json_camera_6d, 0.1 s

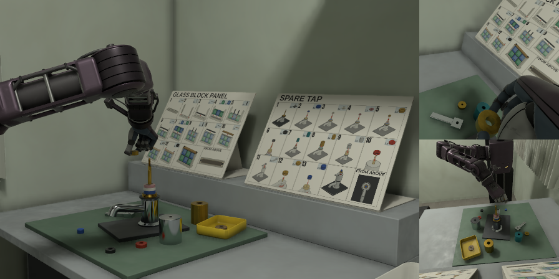R -207 42 1310, -33 92 22, 33 -11 94, 14, tips 14 21 91, 14 57 92, 5 38 53, -8 36 47, -18 35 43. Camera 1202, 1 -99 -11
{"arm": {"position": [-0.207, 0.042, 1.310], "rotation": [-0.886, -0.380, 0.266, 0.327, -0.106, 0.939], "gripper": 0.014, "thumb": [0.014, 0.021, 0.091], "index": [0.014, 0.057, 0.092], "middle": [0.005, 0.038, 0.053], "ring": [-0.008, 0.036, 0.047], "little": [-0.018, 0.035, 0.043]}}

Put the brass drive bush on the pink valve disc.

{"arm": {"position": [-0.170, 0.034, 1.297], "rotation": [-0.887, -0.379, 0.264, 0.324, -0.105, 0.940], "gripper": 0.000, "thumb": [0.014, 0.026, 0.089], "index": [0.015, 0.049, 0.089], "middle": [0.005, 0.038, 0.052], "ring": [-0.009, 0.036, 0.047], "little": [-0.018, 0.035, 0.043]}}
